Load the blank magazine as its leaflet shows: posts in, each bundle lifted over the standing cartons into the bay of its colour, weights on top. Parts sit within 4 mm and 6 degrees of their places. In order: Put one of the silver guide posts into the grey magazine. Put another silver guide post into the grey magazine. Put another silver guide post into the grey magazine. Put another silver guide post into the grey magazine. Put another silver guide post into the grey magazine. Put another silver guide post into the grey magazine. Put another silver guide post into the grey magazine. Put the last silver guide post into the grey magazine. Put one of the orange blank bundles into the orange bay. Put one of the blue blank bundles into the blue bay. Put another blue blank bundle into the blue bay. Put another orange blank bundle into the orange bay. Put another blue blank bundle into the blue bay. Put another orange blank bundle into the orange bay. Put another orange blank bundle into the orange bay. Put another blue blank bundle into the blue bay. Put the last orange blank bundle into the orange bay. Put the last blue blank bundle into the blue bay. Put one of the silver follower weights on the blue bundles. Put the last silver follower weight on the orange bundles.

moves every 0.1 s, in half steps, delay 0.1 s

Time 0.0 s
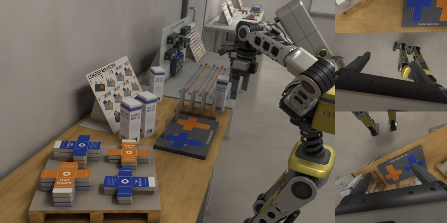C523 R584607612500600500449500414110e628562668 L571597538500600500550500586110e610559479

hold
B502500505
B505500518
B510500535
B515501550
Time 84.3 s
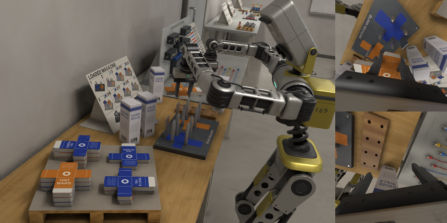C523 R568646709500600500477500597109e640597715 L528630606497598521401500485044e553595529

L535522564502536501500
L533522560502534501500
L529522555502532501500
L524528544501526498500
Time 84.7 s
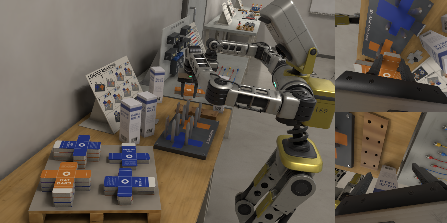C523 R568646709500600500477500597109e640597715 L535635620502598521401500513044e553597541

L519536534501518498500
L511540519502510501500
L504538508502504501500
L501532503
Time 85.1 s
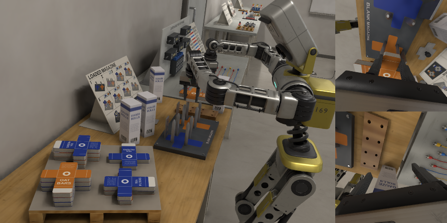C523 R568646709500600500477500597109e640597715 L539642628506598520404500528044e554601548

L500524500
L500512500
hold
hold
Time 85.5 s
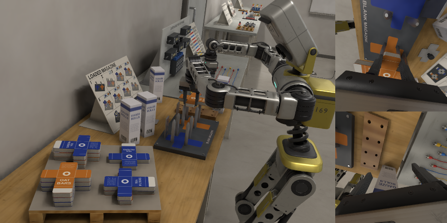C523 R568646709500600500477500597109e640597715 L540648628506598521404500528044e554604548

L500510500
L500522500501502498500
L501532498
L500538500500500500500
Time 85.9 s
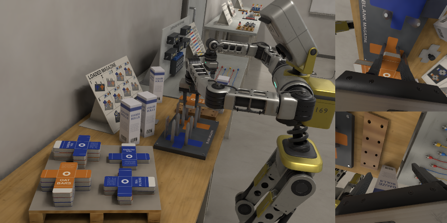C523 R568646709500600500477500597109e640597715 L540651628506598521404500529044e554605547

L500550500
L500560500
L500566500
L500564500
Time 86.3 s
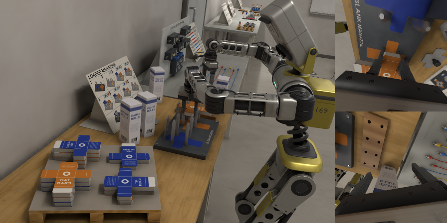C523 R568646709500600500477500597109e640597715 L540661628506598520404500529044e554610547

L500560500
L500554500
L500540500
L500526500
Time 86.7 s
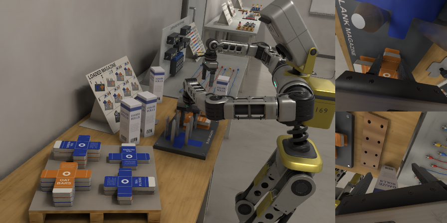C523 R568646709500600500477500597109e640597715 L539675628506598520404500529044e556617548

hold
L502502501
hold
L500500500
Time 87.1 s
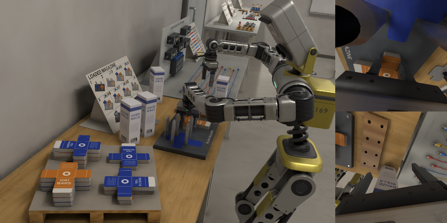C523 R568646709500600500477500597109e640597715 L540678628506598520404500529044e556619548

L500502500500500500512
hold
hold
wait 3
L500484500
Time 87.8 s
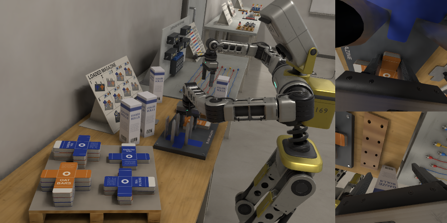C523 R568646709500600500477500597109e640597715 L540679628506598520404500529056e556619548

L499464497
L500440488498502499500
L504422476497506501525
L505414456496512502500
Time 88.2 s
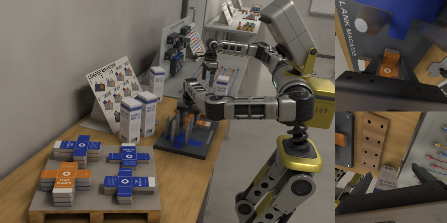C523 R568646709500600500477500597109e640597715 L540671627506598520404500529056e555615547

L506418437494516501500
L503424423494520501500
L501432415492522502500
L495442406491524503500
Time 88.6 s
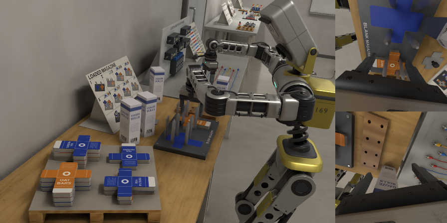C523 R568646709500600500477500597109e640597715 L541653614506598516408500540081e553606535

L489452400491524503500
L483466395492524502500
L477480394492526504500
L473492391492526504500
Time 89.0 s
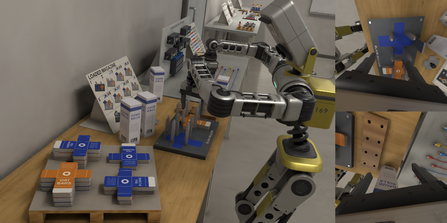C523 R568646709500600500477500597109e640597715 L538643593506599509417500556081e554600519

L470496392492526504500
L468500393492524504500
L465502393491524506500
L464502395493526507500
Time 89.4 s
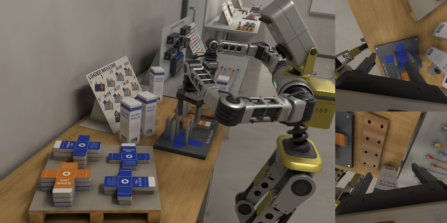C523 R568646709500600500477500597109e640597715 L532641569503600503429500571081e558600503

L463502397494526506500
L460504397494524506500
L458504396493524507500
L457504398495524508500
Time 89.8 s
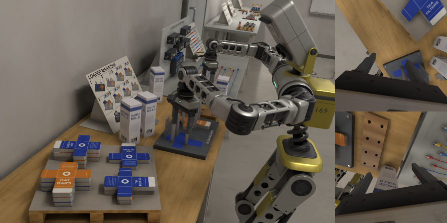C523 R568646709500600500477500597109e640597715 L523642547498600499444500583081e566601490

L456504399495526508500
L456504399496526509500
L456504399496524509500
L454504398496524509500
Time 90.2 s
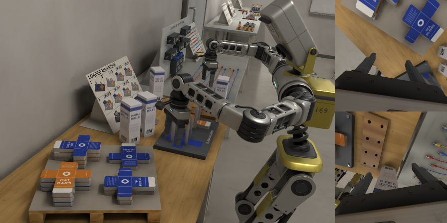C523 R568646709500600500477500597109e640597715 L514643524491600496461500592081e573601481

L455504401497526508500
L455504404497524508500
L459506409496522509500
L467514423497520508500
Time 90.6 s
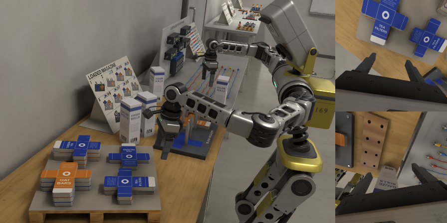C523 R568646709500600500477500597109e640597715 L504644502484599497478500598081e578602476

L474524442498516506500
L484536466499510504500e503504495
L492540483
L496534495
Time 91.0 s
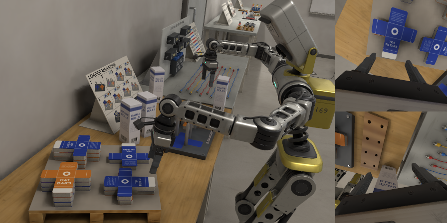C523 R568646709500600500477500597109e640597715 L498649489480598498490500600081e579603475

L500528500
hold
L500504500
hold
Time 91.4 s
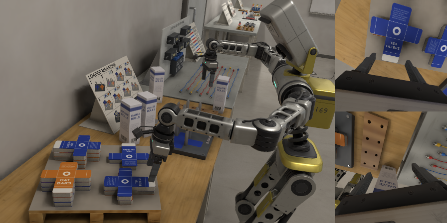C523 R568646709500600500477500597109e640597715 L498655488479598498490500600081e579604475

hold
hold
L502512501
L502526501
L500540500
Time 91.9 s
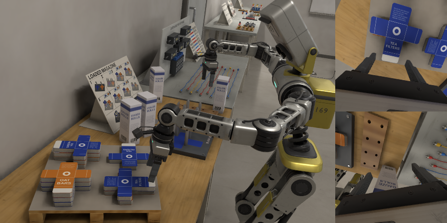C523 R568646709500600500477500597109e640597715 L498656489479598498490500600081e579605475

L500546500
L500538500
L500524500
L500512500
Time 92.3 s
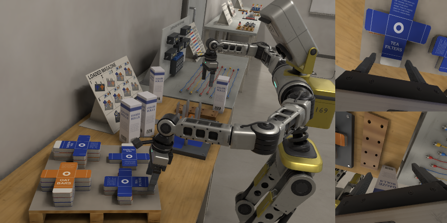C523 R568646709500600500477500597109e640597715 L498664489479598498490500600081e579607475

hold
hold
L500500500500500500460
hold
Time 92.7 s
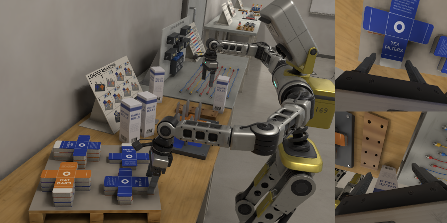C523 R568646709500600500477500597109e640597715 L498666489479598498490500600081e579608475

hold
hold
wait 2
L500484500
L501466503
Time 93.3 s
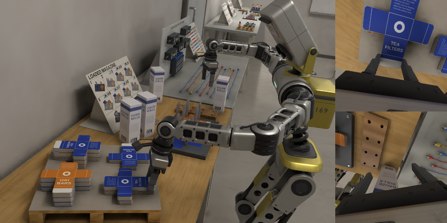C523 R568646709500600500477500597109e640597715 L498666489479598498490500600055e579608475

L505442515500502500500
L515424529499504502500
L525420550499506502500
L532426564500508500500
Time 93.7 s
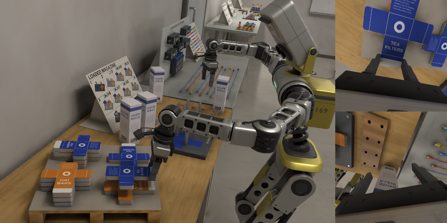C523 R568646709500600500477500597109e640597715 L499655492479598498492500600055e580605474

L535428571500508500500
L535428574502508501500
L538430577502508501500
L538432577500510500500e487472513
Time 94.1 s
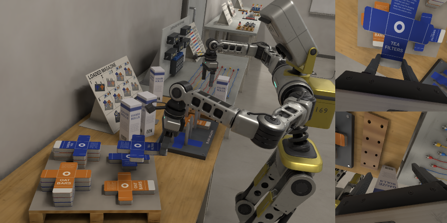C523 R568646709500600500477500597109e640597715 L507639506479598499497501600055e580601474

L540438581500510500500
L542446585501510498500
L543458591501510498500
L544470593500510500500
